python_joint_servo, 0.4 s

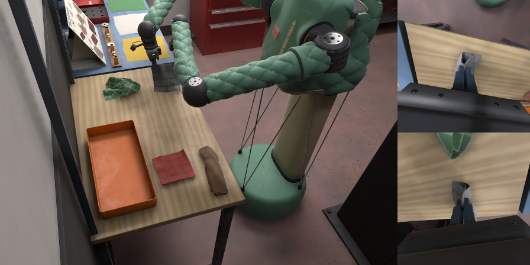R joints 80 58 -92 114 -88 79 55, 675 -264 954, -12 17 -98, -2 -99 -17, 5. L joints 77 0 -90 102 72 -101 102, 563 -271 967, 12 12 -99, -1 99 12, 4. Torso joints 733. Base. Camera 967 1176 2011, -25 -65 -72, -95 31 5
right.servo_j([1.404, 1.020, -1.597, 1.985, -1.530, 1.377, 0.953])
right.gripper.move(0.005)
left.servo_j([1.352, -0.002, -1.576, 1.787, 1.256, -1.755, 1.778])
left.gripper.move(0.004)
torso.move(0.733)
base.move(0.000, 0.000, 0.000)

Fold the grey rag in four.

right.servo_j([1.360, 1.063, -1.587, 1.961, -1.504, 1.314, 0.883])
right.gripper.move(0.000)
left.servo_j([1.341, -0.064, -1.609, 1.710, 1.245, -1.774, 1.778])
left.gripper.move(0.000)
